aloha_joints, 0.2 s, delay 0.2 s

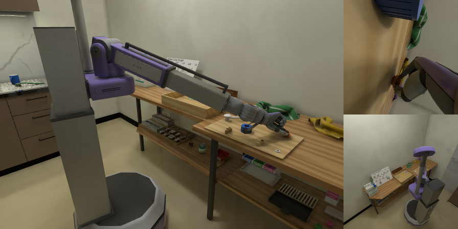R joints 50 70 269 78 -31 -162, 686 -619 814, 47 -73 -50, 84 54 0, 2, tips 15 32 121, 15 64 122, 6 34 83, -9 30 75, -17 31 66. Torso joints 686. Base. Camera -176 -1100 1254, 44 82 -37, 88 -48 -2
[0.872, 1.219, 0.269, 1.362, -0.545, -2.826, 0.02, 0.015, 0.032, 0.121, 0.015, 0.064, 0.122, 0.006, 0.034, 0.083, -0.009, 0.030, 0.075, -0.017, 0.031, 0.066, 0.686, 0.000, 0.000, 0.000]

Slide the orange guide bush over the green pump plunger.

[0.873, 1.270, 0.256, 1.281, -0.559, -2.732, 0.00, 0.016, 0.038, 0.120, 0.016, 0.057, 0.121, 0.007, 0.032, 0.076, -0.009, 0.029, 0.068, -0.016, 0.030, 0.060, 0.686, 0.000, 0.000, 0.000]
